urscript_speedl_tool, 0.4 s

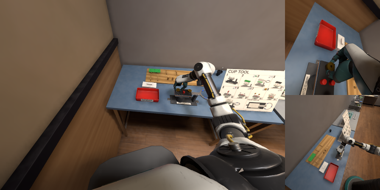R 262 536 501, 0 100 0, -92 0 39, 11, tips 15 27 124, 15 62 125, 7 45 63, -10 43 56, -22 42 51. Base. Head -15 50. Camera 663, 0 77 64, 100 0 0

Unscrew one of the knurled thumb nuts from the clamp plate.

speedl(in_tool([0.001, -0.002, 0.001, 0.01, -0.01, 0.02]), a=5)
rq_move(228)
set_thumb([-0.021, -0.059, 0.019])
set_index([-0.009, 0.057, 0.023])
set_middle([0.000, 0.000, 0.000])
set_ring([0.000, 0.000, 0.000])
set_little([0.000, 0.000, 0.000])
set_base([0.000, 0.000, 0.000])
set_head([0.00, 0.00])
